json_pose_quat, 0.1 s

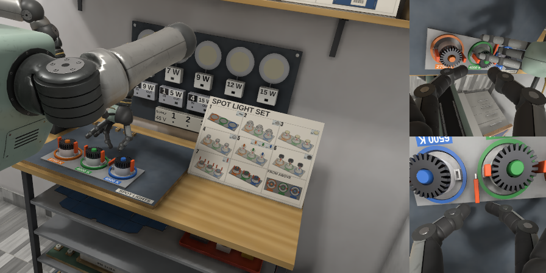R 472 -57 86, -26 -1 -96, 0 100 -1, 19, tips 0 -19 145, 23 102 130, 0 18 147, -23 103 129. L 477 117 213, 2 -44 -90, 24 -87 43, 26, tips 0 23 145, 23 -103 129, 0 -21 146, -23 -102 129. Base. Camera -389 -651 626, 87 27 -41, 35 -93 13
{"right": {"position": [0.472, -0.057, 0.086], "rotation": [0.133, -0.001, -0.991, 0.003], "gripper": 0.019, "thumb": [0.000, -0.019, 0.145], "index": [0.023, 0.102, 0.130], "middle": [0.000, 0.018, 0.147], "ring": [-0.023, 0.103, 0.129]}, "left": {"position": [0.477, 0.117, 0.213], "rotation": [0.224, 0.967, 0.119, -0.019], "gripper": 0.026, "thumb": [0.000, 0.023, 0.145], "index": [0.023, -0.103, 0.129], "middle": [0.000, -0.021, 0.146], "ring": [-0.023, -0.102, 0.129]}, "base": [0.000, 0.000, 0.000]}

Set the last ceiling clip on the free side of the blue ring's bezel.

{"right": {"position": [0.472, -0.057, 0.077], "rotation": [0.128, -0.004, -0.992, 0.003], "middle": [0.000, 0.018, 0.146], "ring": [-0.023, 0.102, 0.129]}, "left": {"rotation": [0.224, 0.967, 0.121, -0.019], "gripper": 0.025, "index": [0.023, -0.103, 0.128]}}
